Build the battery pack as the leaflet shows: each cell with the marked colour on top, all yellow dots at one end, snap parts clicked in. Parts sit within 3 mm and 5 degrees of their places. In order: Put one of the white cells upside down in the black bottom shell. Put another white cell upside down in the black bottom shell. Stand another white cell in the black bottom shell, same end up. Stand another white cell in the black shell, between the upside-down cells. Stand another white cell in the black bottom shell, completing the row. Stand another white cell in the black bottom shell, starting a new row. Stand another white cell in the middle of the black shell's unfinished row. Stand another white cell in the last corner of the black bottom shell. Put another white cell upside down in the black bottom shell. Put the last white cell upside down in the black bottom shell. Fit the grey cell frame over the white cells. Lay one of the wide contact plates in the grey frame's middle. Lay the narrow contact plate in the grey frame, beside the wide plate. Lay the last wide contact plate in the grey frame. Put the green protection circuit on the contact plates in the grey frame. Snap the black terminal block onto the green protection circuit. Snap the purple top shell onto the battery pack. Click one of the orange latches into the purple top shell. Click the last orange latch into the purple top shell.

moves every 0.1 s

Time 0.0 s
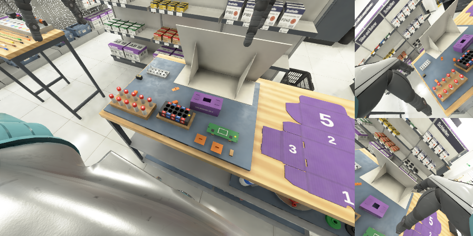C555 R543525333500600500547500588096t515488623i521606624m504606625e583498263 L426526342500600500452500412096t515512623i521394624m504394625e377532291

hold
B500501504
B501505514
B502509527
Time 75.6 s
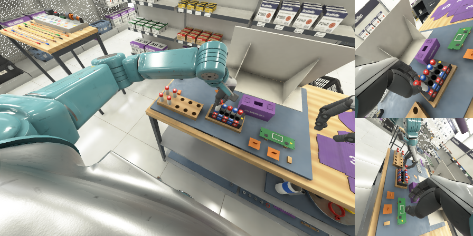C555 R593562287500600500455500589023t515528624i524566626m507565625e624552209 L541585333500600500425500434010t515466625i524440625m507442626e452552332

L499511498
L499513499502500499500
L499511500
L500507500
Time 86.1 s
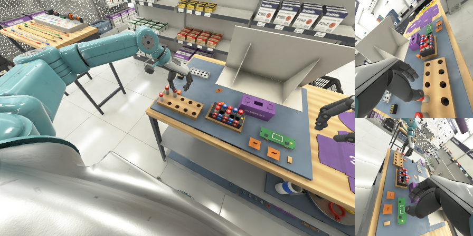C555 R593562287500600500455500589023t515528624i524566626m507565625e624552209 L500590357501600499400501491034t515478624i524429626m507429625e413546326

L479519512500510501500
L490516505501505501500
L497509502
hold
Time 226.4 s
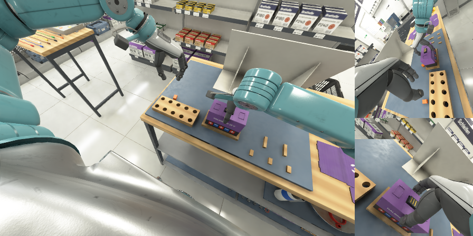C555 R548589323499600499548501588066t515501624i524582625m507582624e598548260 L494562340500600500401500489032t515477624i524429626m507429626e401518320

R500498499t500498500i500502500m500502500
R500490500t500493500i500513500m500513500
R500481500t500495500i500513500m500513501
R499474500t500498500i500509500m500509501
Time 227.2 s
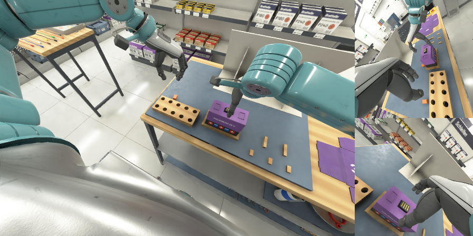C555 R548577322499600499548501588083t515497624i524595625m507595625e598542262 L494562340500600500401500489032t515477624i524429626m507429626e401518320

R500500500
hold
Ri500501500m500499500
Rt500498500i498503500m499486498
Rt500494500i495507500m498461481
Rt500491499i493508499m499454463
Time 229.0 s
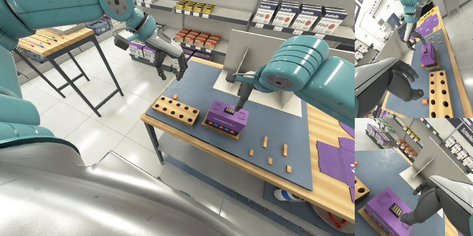C555 R553575325496600500537501593042t515507624i515584625m506543575e603542257 L494562340500600500401500489032t515477624i524429626m507429626e401518320

R516494510501489503500t500511500i500488500
R515495510501489503500t500510500i500489500
R513496510501489503500t500509500i500495500e509497491
R510499510501489503500t500501499i500496499
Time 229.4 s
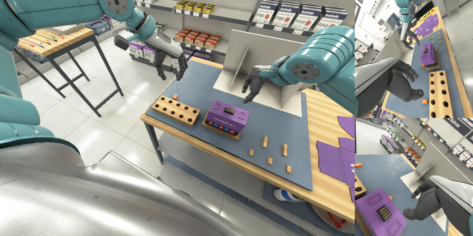C555 R559573329492600500521501598022t515520624i515571626m506543574e607541253 L494562340500600500401500489032t515477624i524429626m507429626e401518320

R509502510501489503500t501512497i502484496m500500498
R503509510501488503500t500502500i500499500m500501500
R495518511500489503500t500508499i500494499m500500499
R489524511500489503500t501517495i502486495m500500497
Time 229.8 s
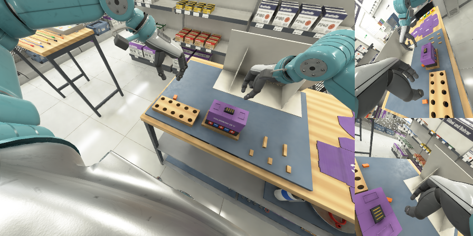C555 R561576334487599499503501600011t516527623i516564624m506544574e608544252 L494562340500600500401500489032t515477624i524429626m507429626e401518320

R487526511500489503500t499498501i499504501m500500501
R487526511500489503500
R487526511500489503500t499489503
R486527510500489503500i499505501
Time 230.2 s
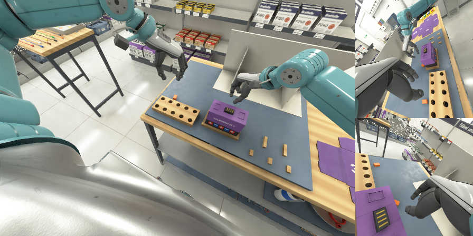C555 R555587339483599496487501599013t515527624i515566625m506544574e604550255 L494562340500600500401500489032t515477624i524429626m507429626e401518320

R487528509500490503500
R489527507500492503500
R490524505500494502500
R493520503501496501500
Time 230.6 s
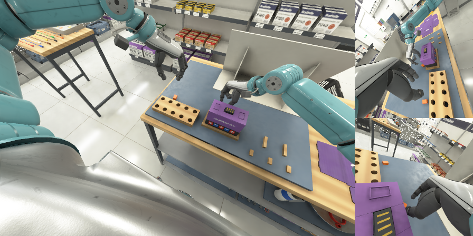C555 R550598342480598494474501597015t515526624i515568626m506544575e599556257 L494562340500600500401500489032t515477624i524429626m507429626e401518319

R495518501
R497514500500499500500
hold
hold
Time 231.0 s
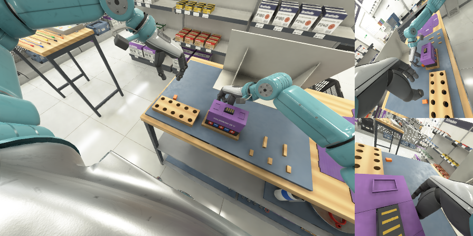C555 R549604342480598494472500596015t515526624i515568626m506544575e597559257 L494562340500600500401500489032t515477624i524429626m507429626e401518320

hold
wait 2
R499503500e501499500
R498507500
R498509500
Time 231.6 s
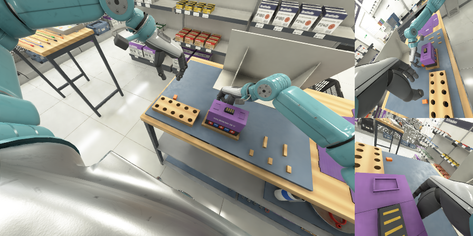C555 R548605342480598494472500596015t515526624i515568626m506544575e597558257 L494562340500600500401500489032t515477624i524429626m507429626e401518319

R498508500
R499505500
hold
hold
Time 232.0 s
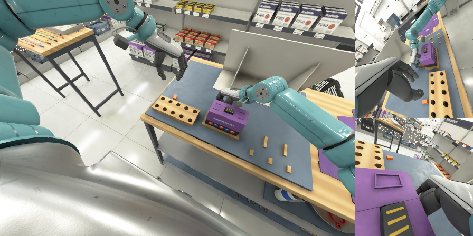C555 R548607342480598494472500596015t515526624i515568626m506544575e596560257 L494562340500600500401500489032t515477624i524429626m507429626e401518319

hold
Rt500505500i500494500
hold
Rt500505500i500494500
Rt500504500i501494500
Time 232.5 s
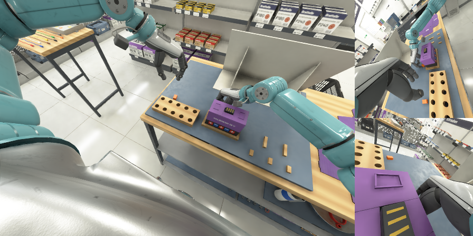C555 R548607342480598494472500596008t515530624i515562626m506544575e596560257 L494562340500600500401500489032t515477624i524429626m507429626e401518319

Rt500504500i501494500
Rt500504500
Rt500503499i500496498m500500499
Rt501506498i501492497m500500497
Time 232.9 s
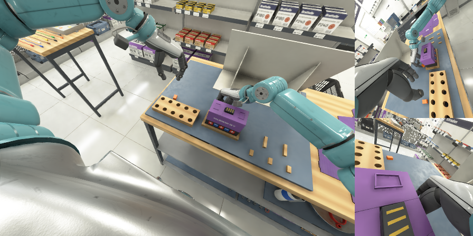C555 R548607342480598494472500596005t515531625i516559626m506544574e596560257 L494562340500600500401500489032t515477624i524429626m507429626e401518319

Rt501510497i502489496
Rm500500497
Rt501511497m500500497
R500499500i501490497m500500497
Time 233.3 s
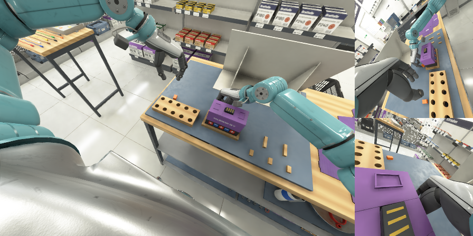C555 R548607342480598494472500596004t515532624i516558625m506544570e596560257 L494562340500600500401500489032t515477624i524429626m507429626e401518319

R500493500m500500497
R500483500
R500471499m500500497
R499459498500498500500
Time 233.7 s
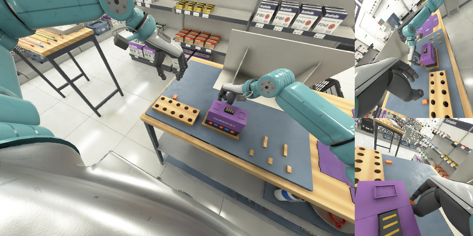C555 R548598342480598494472500596004t515532624i516558626m506544567e597557257 L494562340500600500401500489032t515477624i524429626m507429626e401518319

R496452496500493500500
R493449492500487500500m500500497e504474506
R491450489500483500500e502473506
R491451488500482500500
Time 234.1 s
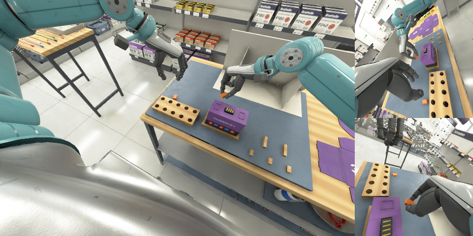C555 R545578338482598491454500589004t515532624i516558626m506544564e599547259 L494562340500600500401500489032t515477624i524429626m507429626e401518320

R491458488499481500500m500501498
R490470488499481501500
R490489489500481501500
R491509488500482500500
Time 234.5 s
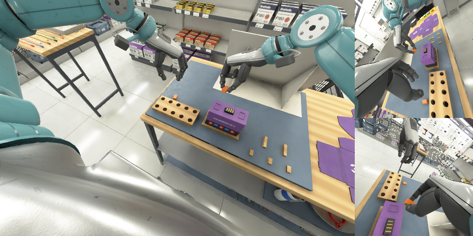C555 R541568333485598486432500573005t515532624i516558626m506545563e597542262 L494562340500600500401500489032t515477624i524429626m507429626e401518320

R491522488500482500500
R491526488500482500500
R492524490499485500500
R494521493499489500500
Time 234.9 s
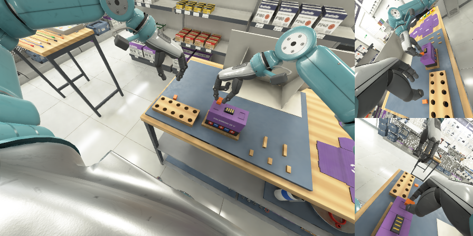C555 R538578328488598483417500556005t515532624i516558626m506545563e595547263 L494562340500600500401500489032t515477624i524429626m507429626e401518320

R496515496500493500500
hold
R500501499
hold
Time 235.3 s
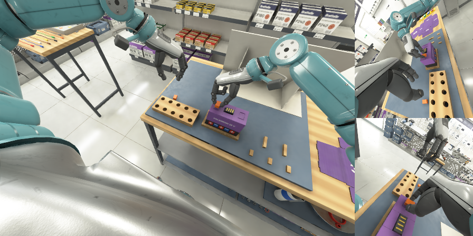C555 R537581328489598482415500552005t515532624i516558626m506545563e594549263 L494562340500600500401500489032t515477624i524429626m507429626e401518320

R500500500
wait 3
R500500500500499500500
R500501500501499500500
hold
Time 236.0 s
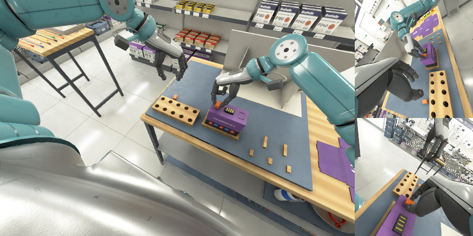C555 R537581328489598483414500551005t515532624i516558626m506545563e594550263 L494562340500600500401500489032t515477624i524429626m507429626e401518320

R500502500
R500503500
R500503500
R500503500
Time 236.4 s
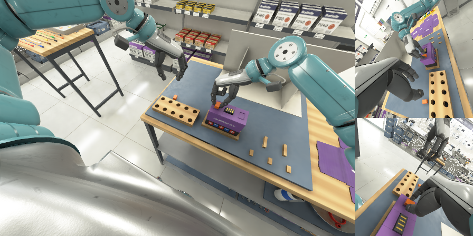C555 R537582328489598483414500551005t515532624i516558626m506545563e594550263 L494562340500600500401500489032t515477624i524429626m507429626e401518320

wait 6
Rt501506499i501495499
Rt500501500i500499500
Rt500499500i500501500
Rt500498500i500501500
Rt500498500i500502500
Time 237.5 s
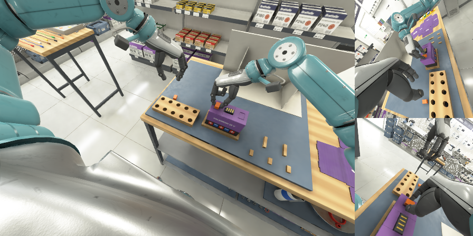C555 R537583328489598483414500551008t515530625i516560626m506545563e594550263 L494562340500600500401500489032t515477624i524429626m507429626e401518320

R500499500t500497500i499503500
R500494500500502500500t500494500i499508499m500499504
R500488500500505499500t500496500i499506499
R501490500501511499500t500499500m500499508e510492496
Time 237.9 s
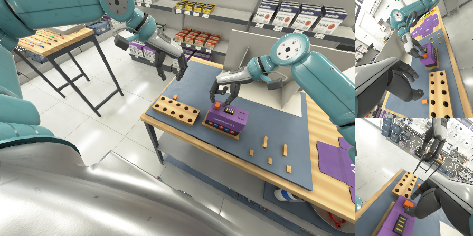C555 R537580328489598483416500554015t515525625i515566625m506544565e594549263 L494562340500600500401500489032t515477624i524429626m507429626e401518320

R500496500501516498500m500500505
R500500499500518497500m500500504
R500500499500519497500m500500502
R500500499501519497500m500500502
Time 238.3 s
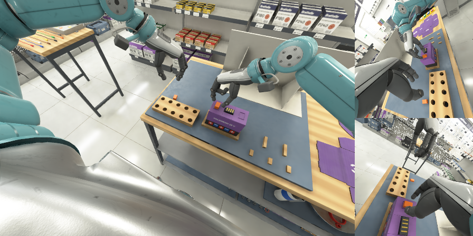C555 R537579327489599487434503575014t515526625i515567625m506544571e599547260 L494562340500600500401500489032t515477624i524429626m507429626e401518319

R500500500501519498500m500500502
R500500500501519498500m500500502
R500500500501519497500m500500502
R500500499501519497500
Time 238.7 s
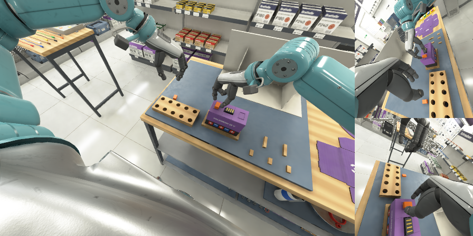C555 R537579328490599491454503589014t515526625i515567625m507543573e601546258 L494562340500600500401500489032t515477624i524429626m507429626e401518320

R500500499501520497500
R500500499500520497500
R499500500500519497500
R499500500501519497500
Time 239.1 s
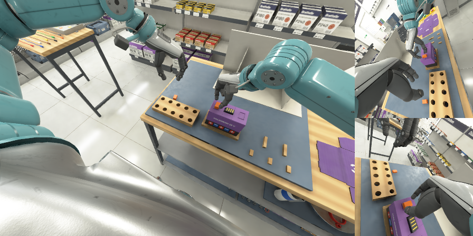C555 R537579327493600495484504599014t515526625i515567625m507543574e600545259 L494562340500600500401500489032t515477624i524429626m507429626e401518320

R500500500501519498500
R500500499501519498500
R500500499500519497500e490494509
R499500500500519497500
